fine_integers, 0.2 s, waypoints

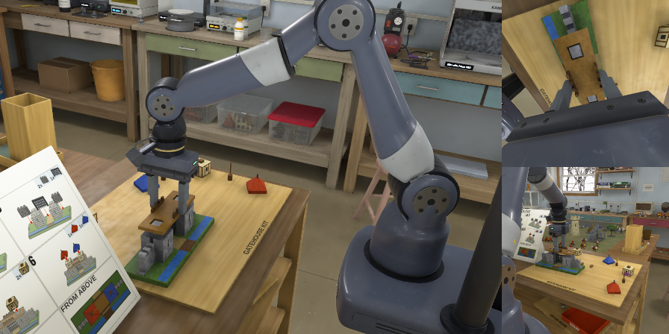R 534 156 113, 0 0 -100, 100 5 0, 52. Base. Camera 119 879 622, 29 -85 -45, -93 -35 7
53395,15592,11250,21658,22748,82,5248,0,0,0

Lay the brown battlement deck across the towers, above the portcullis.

53395,15592,10050,21706,22849,-26,4564,-24,9,-5
